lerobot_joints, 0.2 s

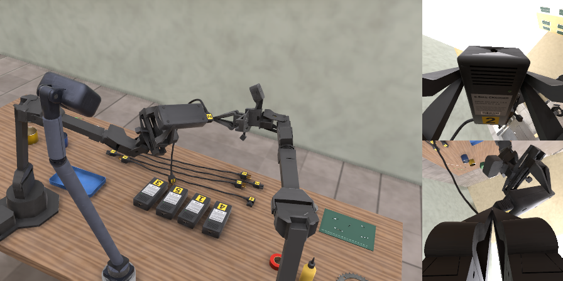R joints 29 10 66 77 77 -57, 371 -81 448, -21 96 -17, -94 -16 29, 0. L joints 62 8 102 165 76 -37, 242 9 477, 3 -61 79, -46 -71 -53, 65. Camera -580 -531 1072, 75 36 -56, 50 -86 10
{"right_j1.pos": 28.6, "right_j2.pos": 10.2, "right_j3.pos": 66.4, "right_j4.pos": 76.6, "right_j5.pos": 76.9, "right_j6.pos": -56.9, "right_grip.pos": 0, "left_j1.pos": 62.4, "left_j2.pos": 7.7, "left_j3.pos": 102.2, "left_j4.pos": 164.6, "left_j5.pos": 75.8, "left_j6.pos": -36.5, "left_grip.pos": 98}

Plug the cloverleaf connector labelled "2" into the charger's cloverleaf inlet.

{"right_j1.pos": 28.9, "right_j2.pos": 10.4, "right_j3.pos": 65.1, "right_j4.pos": 76.6, "right_j5.pos": 77.1, "right_j6.pos": -55.3, "right_grip.pos": 0, "left_j1.pos": 62.4, "left_j2.pos": 7.7, "left_j3.pos": 102.3, "left_j4.pos": 164.6, "left_j5.pos": 75.8, "left_j6.pos": -36.5, "left_grip.pos": 89}
